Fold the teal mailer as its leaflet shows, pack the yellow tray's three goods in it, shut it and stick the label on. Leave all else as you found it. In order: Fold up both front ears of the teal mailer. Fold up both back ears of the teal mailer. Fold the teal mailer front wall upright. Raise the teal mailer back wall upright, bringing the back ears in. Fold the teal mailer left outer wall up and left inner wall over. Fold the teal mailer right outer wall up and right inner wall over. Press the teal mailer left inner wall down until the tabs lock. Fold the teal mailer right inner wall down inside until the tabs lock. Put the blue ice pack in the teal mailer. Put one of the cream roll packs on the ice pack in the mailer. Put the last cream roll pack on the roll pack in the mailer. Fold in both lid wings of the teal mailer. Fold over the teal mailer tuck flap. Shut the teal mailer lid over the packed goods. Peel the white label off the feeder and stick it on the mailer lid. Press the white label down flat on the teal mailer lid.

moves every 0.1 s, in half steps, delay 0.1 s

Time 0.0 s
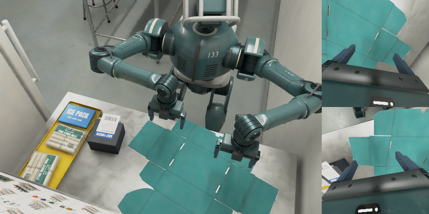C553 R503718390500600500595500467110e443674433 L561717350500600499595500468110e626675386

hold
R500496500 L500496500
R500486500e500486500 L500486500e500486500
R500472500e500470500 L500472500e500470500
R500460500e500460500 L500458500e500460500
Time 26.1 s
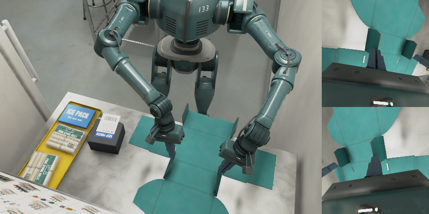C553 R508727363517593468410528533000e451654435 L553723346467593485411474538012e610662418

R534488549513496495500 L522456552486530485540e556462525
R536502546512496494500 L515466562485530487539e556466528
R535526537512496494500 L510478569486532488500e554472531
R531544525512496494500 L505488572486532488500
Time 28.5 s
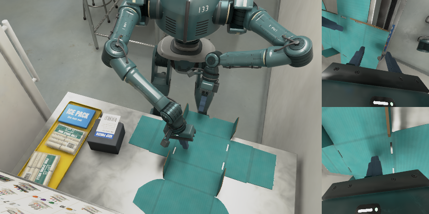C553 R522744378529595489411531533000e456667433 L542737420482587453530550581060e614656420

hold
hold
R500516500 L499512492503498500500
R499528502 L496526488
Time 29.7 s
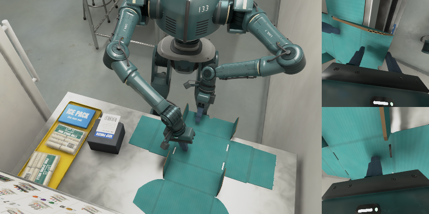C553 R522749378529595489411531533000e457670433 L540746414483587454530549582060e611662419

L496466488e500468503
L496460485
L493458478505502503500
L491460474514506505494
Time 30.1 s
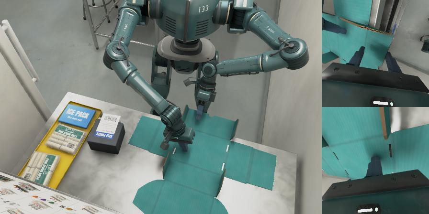C553 R522749377529595488411531533000e457670433 L539739412482588457530547583061e613655420

L490464466520506507500
L486470461527506507492
L486480458531506508500
L486490461534506507492
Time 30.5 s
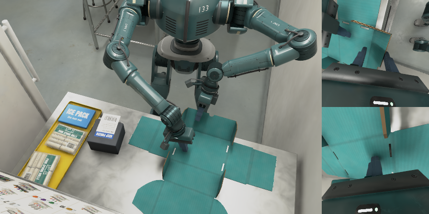C553 R522749377529595488411531533000e457670433 L537733406477594476533531589049e617649423

L487502464535504506500
L487510466534502504492
L491516474534502504500
L494516484534502504492
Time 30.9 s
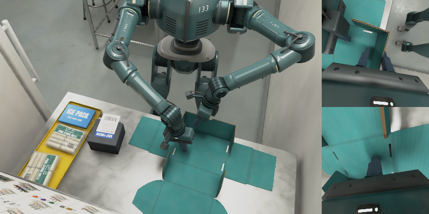C553 R522749377529595488411531533000e457670433 L534735400473596502534507594034e615654421

L498510496522500503500
L502504504506500502492
L503502507
L502502504500500500492
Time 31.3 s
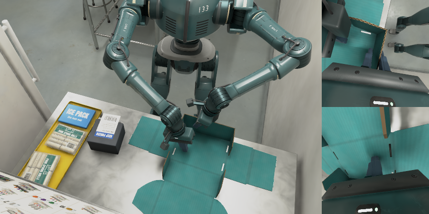C553 R522749377529595488411531533000e457670433 L534736400471595511535499594018e615657421

hold
L501500498500498500496
hold
L500500500501500498497
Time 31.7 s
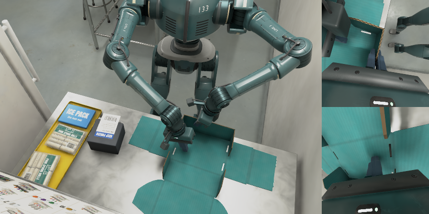C553 R522749378529595488411531533000e457670433 L535736400471595511534500594004e615657421

hold
L500500503
R499502502
R499466502
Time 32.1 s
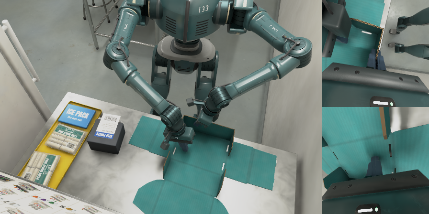C553 R522749378529595489411531533000e457670433 L534736400471595511534500594002e615657421

R499424502
R502398501
R496400502498498499500
R479426502489490502500 L497502505
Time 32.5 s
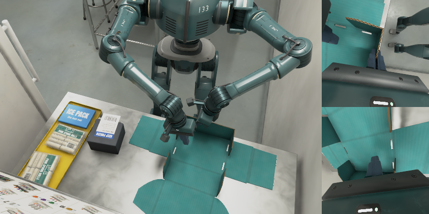C553 R522730378529595488411531532000e453659434 L534736400471595511534500594002e615657421

R458456500478480504500 L491502509500502500500
R449474486470476504500 L487500511
R450480470470476504500 L487500511
R458488455470476504500 L493500507
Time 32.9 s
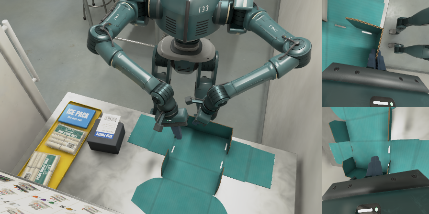C553 R512723375529592475406533511000e442654438 L532736402471595511535500594002e614657420

R463492449470476504500
R463496445470476504500
R466496444470476504500
R468498445470476504500 L500502500
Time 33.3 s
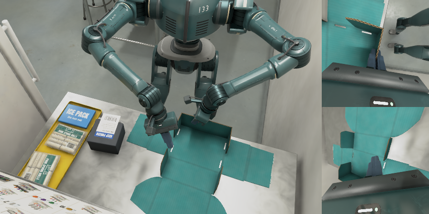C553 R504721363533586461406530486000e438657440 L532736402471595511535500594002e614657420

R469502444470476504500
R471506445469476502500
R472512446469476502500
R476524451470476504500
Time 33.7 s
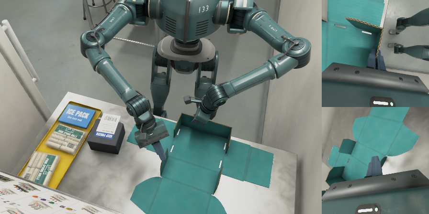C553 R498723351540576449410522463000e435665441 L532736402471595511535500594002e614657420

R480536459470476504500
R489546470469476502500
R495552479469476502500
R500556486470476504500
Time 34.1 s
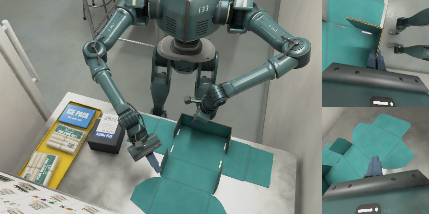C553 R495732344549565441418510443000e436678442 L532736402471595511535500594002e614657420

R504552491472478505500
R502534497480486503500
Le494494498
R500500500
